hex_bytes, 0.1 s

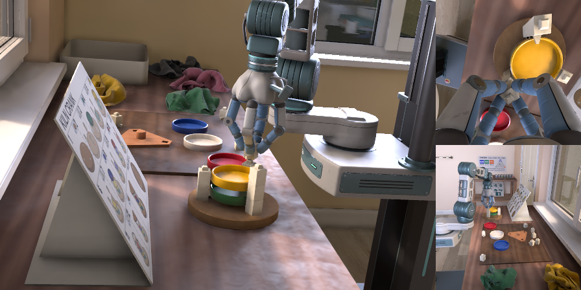R 110 382 1208, 0 100 0, -95 0 32, 19, tips 0 -17 157, 20 0 157, 0 21 157, -18 0 157. Camera 509, 3 31 95, 100 -9 0

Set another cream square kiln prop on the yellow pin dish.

7F880082B800800800F98800800800800800800800800800800800800
